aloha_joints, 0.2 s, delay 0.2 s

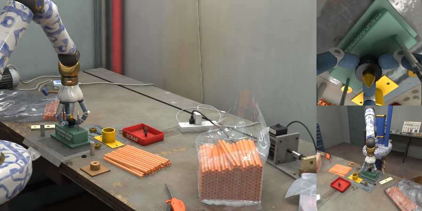R joints -17 36 12 102 -10 43 21, 483 203 65, 0 0 -100, 98 22 0, 28, tips 0 -22 134, 19 11 133, -19 11 134. Torso joints 479. Base. Camera -387 -1312 718, 61 72 -32, 77 -64 2
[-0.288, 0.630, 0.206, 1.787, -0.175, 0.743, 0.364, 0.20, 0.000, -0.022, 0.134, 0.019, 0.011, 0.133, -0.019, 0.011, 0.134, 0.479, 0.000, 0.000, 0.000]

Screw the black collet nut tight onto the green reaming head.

[-0.357, 0.628, 0.121, 1.780, -0.109, 0.746, 0.632, 0.08, 0.000, -0.011, 0.126, 0.002, 0.001, 0.121, -0.001, 0.001, 0.120, 0.479, 0.000, 0.000, 0.000]
